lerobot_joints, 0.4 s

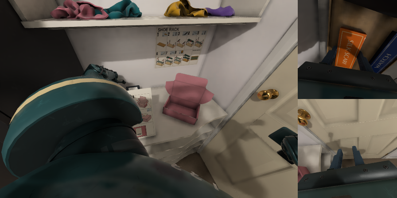R joints 45 14 -49 111 -3 -105 58, 544 -95 1016, 77 -19 -61, -24 -97 0, 30. L joints 46 78 -95 31 121 -57 -73, 215 785 783, -10 11 -99, -35 -94 -7, 60. Torso joints 415. Base. Head 55 42. Camera 77 69 1350, 43 61 -67, 82 -57 0
{"right_j1.pos": 45.0, "right_j2.pos": 13.6, "right_j3.pos": -49.1, "right_j4.pos": 111.0, "right_j5.pos": -3.5, "right_j6.pos": -104.5, "right_j7.pos": 58.0, "right_grip.pos": 27, "left_j1.pos": 45.6, "left_j2.pos": 77.9, "left_j3.pos": -95.3, "left_j4.pos": 30.7, "left_j5.pos": 121.5, "left_j6.pos": -57.4, "left_j7.pos": -73.4, "left_grip.pos": 54, "t1.pos": 415.3, "forward.pos": 0.0, "left.pos": 0.0, "turn_left.pos": 0.0, "pan.pos": 55.1, "tilt.pos": 42.1}

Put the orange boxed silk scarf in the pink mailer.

{"right_j1.pos": 45.0, "right_j2.pos": 13.7, "right_j3.pos": -49.1, "right_j4.pos": 111.1, "right_j5.pos": -3.5, "right_j6.pos": -104.5, "right_j7.pos": 58.0, "right_grip.pos": 27, "left_j1.pos": 47.1, "left_j2.pos": 79.7, "left_j3.pos": -95.2, "left_j4.pos": 33.2, "left_j5.pos": 119.5, "left_j6.pos": -57.8, "left_j7.pos": -72.1, "left_grip.pos": 49, "t1.pos": 415.4, "forward.pos": 0.0, "left.pos": -0.2, "turn_left.pos": 0.0, "pan.pos": 55.0, "tilt.pos": 42.0}
